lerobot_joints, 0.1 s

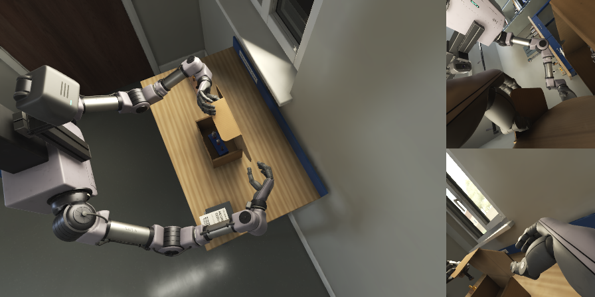R joints 38 24 74 95 -68 15, 660 -231 987, -5 98 -20, 99 8 12, 28, tips 15 25 125, 22 68 125, 5 68 125, -13 68 122, -33 69 109. L joints 45 8 66 116 -97 -148, 615 52 1038, 44 -89 15, 88 39 -26, 41, tips 14 -19 125, 23 -74 125, 5 -74 125, -13 -75 122, -34 -75 110. Torso joints 363. Base. Camera 456 -486 2026, 11 34 -93, 93 -38 -3
{"right_j1.pos": 37.9, "right_j2.pos": 24.4, "right_j3.pos": 74.3, "right_j4.pos": 94.7, "right_j5.pos": -67.8, "right_j6.pos": 15.1, "right_grip.pos": 29, "right_thumb_x.pos": 15.3, "right_thumb_y.pos": 25.2, "right_thumb_z.pos": 124.5, "right_index_x.pos": 22.4, "right_index_y.pos": 68.2, "right_index_z.pos": 125.3, "right_middle_x.pos": 5.0, "right_middle_y.pos": 68.4, "right_middle_z.pos": 125.2, "right_ring_x.pos": -12.7, "right_ring_y.pos": 68.4, "right_ring_z.pos": 121.8, "right_little_x.pos": -32.7, "right_little_y.pos": 69.0, "right_little_z.pos": 109.4, "left_j1.pos": 45.3, "left_j2.pos": 7.7, "left_j3.pos": 65.7, "left_j4.pos": 116.1, "left_j5.pos": -96.9, "left_j6.pos": -148.3, "left_grip.pos": 42, "left_thumb_x.pos": 13.6, "left_thumb_y.pos": -18.6, "left_thumb_z.pos": 124.5, "left_index_x.pos": 22.9, "left_index_y.pos": -74.1, "left_index_z.pos": 125.2, "left_middle_x.pos": 5.0, "left_middle_y.pos": -74.3, "left_middle_z.pos": 125.3, "left_ring_x.pos": -13.2, "left_ring_y.pos": -74.7, "left_ring_z.pos": 121.8, "left_little_x.pos": -33.9, "left_little_y.pos": -74.7, "left_little_z.pos": 109.7, "t1.pos": 363.1, "forward.pos": 0.0, "left.pos": 0.0, "turn_left.pos": 0.0}

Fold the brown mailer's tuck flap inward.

{"right_j1.pos": 38.0, "right_j2.pos": 24.4, "right_j3.pos": 74.3, "right_j4.pos": 94.7, "right_j5.pos": -67.8, "right_j6.pos": 15.1, "right_grip.pos": 29, "right_thumb_x.pos": 15.3, "right_thumb_y.pos": 24.9, "right_thumb_z.pos": 124.6, "right_index_x.pos": 22.2, "right_index_y.pos": 68.8, "right_index_z.pos": 125.5, "right_middle_x.pos": 5.0, "right_middle_y.pos": 68.3, "right_middle_z.pos": 125.5, "right_ring_x.pos": -13.1, "right_ring_y.pos": 68.3, "right_ring_z.pos": 121.8, "right_little_x.pos": -32.5, "right_little_y.pos": 69.1, "right_little_z.pos": 109.4, "left_j1.pos": 45.9, "left_j2.pos": 7.7, "left_j3.pos": 64.9, "left_j4.pos": 115.2, "left_j5.pos": -98.1, "left_j6.pos": -151.0, "left_grip.pos": 42, "left_thumb_x.pos": 14.6, "left_thumb_y.pos": -18.6, "left_thumb_z.pos": 124.5, "left_index_x.pos": 23.0, "left_index_y.pos": -71.2, "left_index_z.pos": 124.7, "left_middle_x.pos": 5.0, "left_middle_y.pos": -74.5, "left_middle_z.pos": 125.4, "left_ring_x.pos": -13.6, "left_ring_y.pos": -74.2, "left_ring_z.pos": 121.7, "left_little_x.pos": -33.5, "left_little_y.pos": -74.6, "left_little_z.pos": 109.7, "t1.pos": 363.1, "forward.pos": 0.0, "left.pos": 0.0, "turn_left.pos": 0.0}
